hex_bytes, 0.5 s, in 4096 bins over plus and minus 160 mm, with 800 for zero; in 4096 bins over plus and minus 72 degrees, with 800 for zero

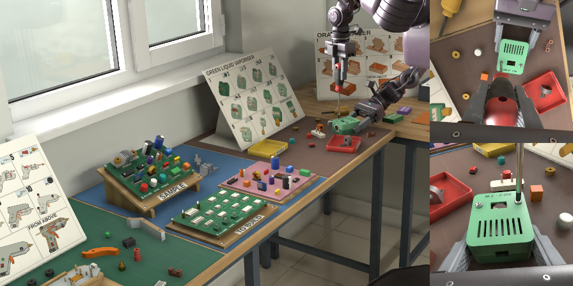R 441 721 1984, -81 45 -38, -42 1 91, 66. L 405 533 1996, 0 100 -1, 49 -1 -87, 31. Base. Camera 1478, -2 36 93, 100 6 0

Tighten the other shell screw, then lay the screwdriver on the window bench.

8008008008008008007E680381F801806802DE4CD1800800800
